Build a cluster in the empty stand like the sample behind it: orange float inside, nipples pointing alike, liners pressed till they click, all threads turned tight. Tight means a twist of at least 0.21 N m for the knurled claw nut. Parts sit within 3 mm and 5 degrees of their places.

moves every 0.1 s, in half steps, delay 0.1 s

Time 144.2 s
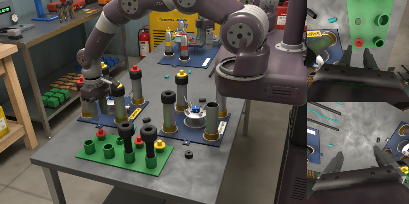C529 R554614587500600500513500401092e569493560 L441644487501600500442500418036e486540466

hold
hold
hold
L502520500
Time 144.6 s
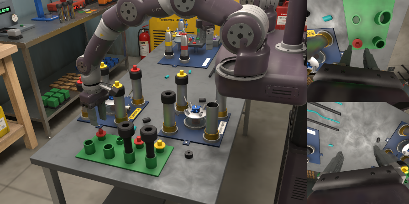C529 R554614587500600500513500401092e569493560 L440647486500600500442500418036e486541466

L502542500
L502546500
L502538498
L502530498
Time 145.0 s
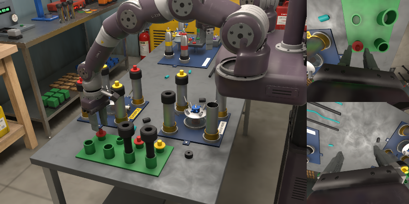C529 R554614587500600500513500401092e569493560 L440655487501600499442500418036e485549467

L502526498500500502472
L502516500
hold
hold
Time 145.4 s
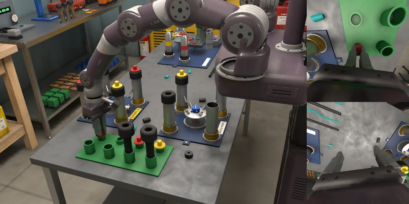C529 R554614587500600500513500401092e569493560 L440659486500600500442499418014e485552467

hold
hold
hold
L502478498
L504452499
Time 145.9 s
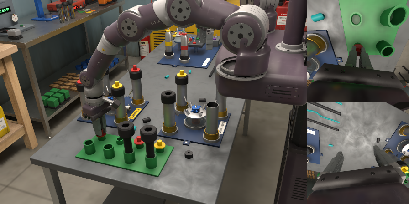C529 R554614587500600500513500401092e569494560 L440658486500600500442499418014e485551467

L512422499
L527408500
L550412505
L576426509
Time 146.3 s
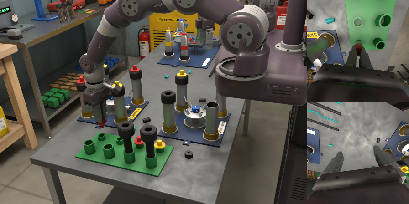C529 R554614587500600500513500401092e569493560 L446641487499600500442499418014e489533467

L590438508
L594442509
L594444509
L594446509
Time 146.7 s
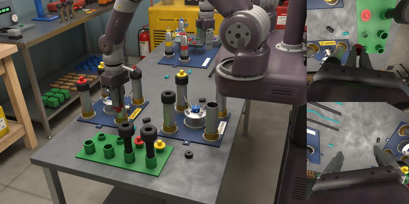C529 R554614587500600500513500401092e569493560 L465628490499600500442499419014e501515468

L596446509
L596444509
L597444511
L597448511
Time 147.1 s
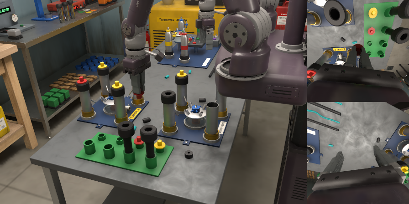C529 R554614587500600500513500401092e569494560 L485617492498600500442499418014e515502467

L599452510
L594460507
L571482505
L546502502
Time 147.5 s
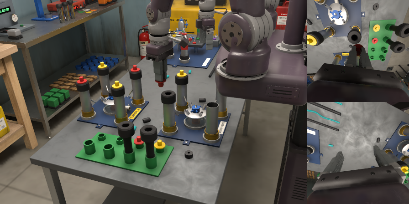C529 R554614587500600500513500401092e569494560 L503609494499600499442499419014e528494466

L523506501
hold
hold
hold
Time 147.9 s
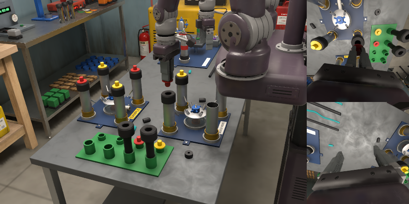C529 R554614587500600500513500401092e569494560 L506610495500600499442499418014e529494466

L502502498
L502518498
L502534498
L502538498
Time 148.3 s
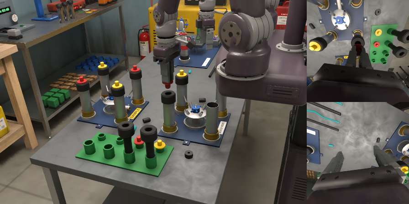C529 R554614587500600500513500401092e569494560 L506614495500600499442499418014e527497468

L502534498
L502530498502500500500
L501528496
L501524496
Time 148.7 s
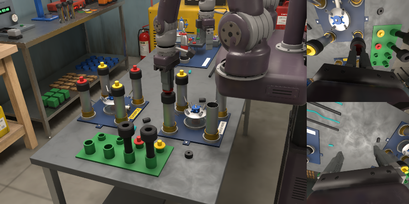C529 R554614587500600500513500401092e569493560 L506620495500600500442500418014e525501471

L502522498
L502520498
L502522498
L502520498
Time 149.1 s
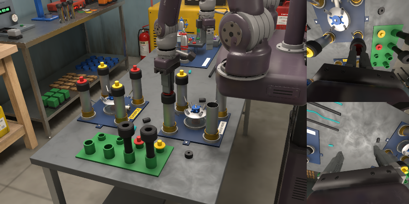C529 R554614587500600500513500401092e569494560 L506623495500600500442500418014e524502472

L501518496
L501520496
L501522496
hold
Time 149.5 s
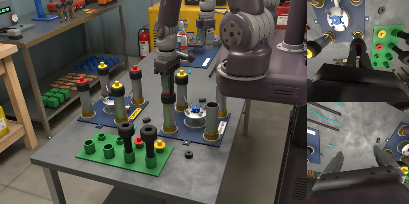C529 R554614587500600500513500401092e569494560 L506623495499600500442500418015e524503473

hold
L501510496
L501502496500500500516
L501500496
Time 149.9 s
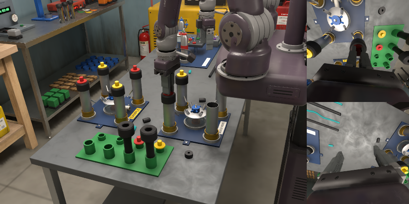C529 R554614587500600500513500401092e569494560 L506623495500600500442500418025e524503472

L502498498
L502498498
hold
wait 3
L502476498
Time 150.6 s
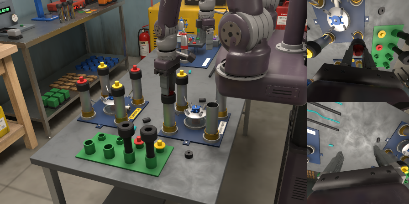C529 R554614587500600500513500401092e569494560 L506623494500600500442500418031e524502472

L495456495500500500506
L465456481
L432470464500500498507
L412486454
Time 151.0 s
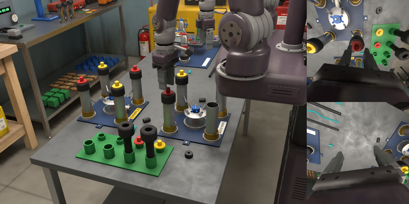C529 R554614587500600500513500401092e569494560 L501616492500600500442500419044e523498466

L405500452498500500507
L403506452
L405508452498500502507
L405510450
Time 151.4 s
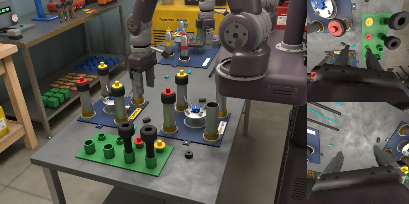C529 R554614587500600500513500401092e569494560 L481616483501600500442501419058e511501461

L405510450500500502508
L405510450
L405510452498500502507
L407510453
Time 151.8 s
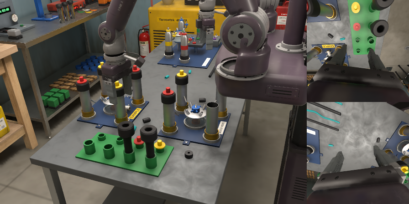C529 R554614587500600500513500401092e569493560 L460618473501600501442501419073e500508456

L412512454
L435518466
L460524478
L484516491
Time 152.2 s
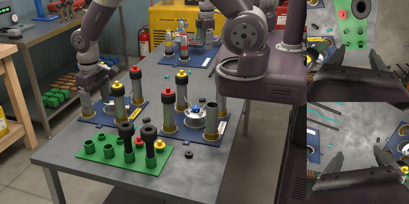C529 R554614587500600500513500401092e569493560 L444621465501600500442501419073e491516452

L497506497
hold
hold
B499500500
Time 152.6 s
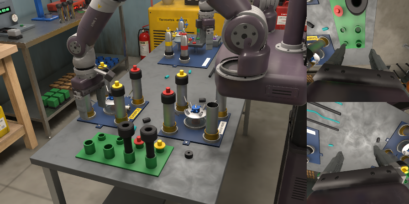C529 R554614587500600500513500401092e569493560 L443623464500600500442500419073e491517452

B490500500
B475501500
B460501500
B451501499
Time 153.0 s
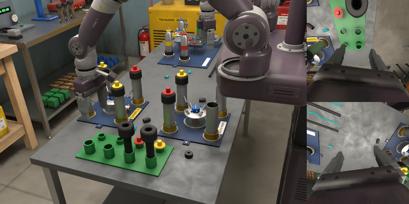C529 R559615585501600500513500401092e578493555 L448624462501600499442500419073e500516448

B449501499
B455502500
B467501500
B485501500
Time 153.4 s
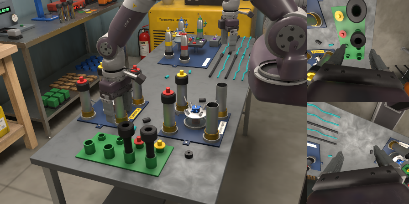C529 R581614575499600501513501401092e595494548 L469622453499600500442500419073e517517441

hold
hold
hold
hold
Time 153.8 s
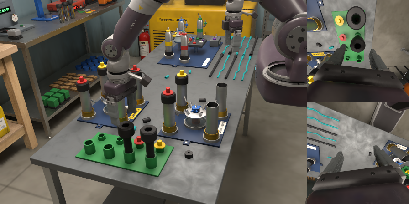C529 R580615576500600500513500401092e595494548 L468623453500600500442500419073e517517440

hold
hold
hold
hold
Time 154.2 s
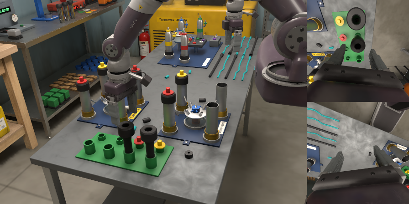C529 R581614575500600500513500401092e596493548 L470623453500600500442500419073e517517440

hold
L502518500
L503534497
L503538497
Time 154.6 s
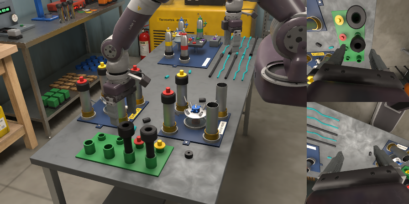C529 R581614575500600500513500401092e596493548 L469626453500600500442500419073e516520441

L502532500
L500528500
L502524500500500500470
L502514498
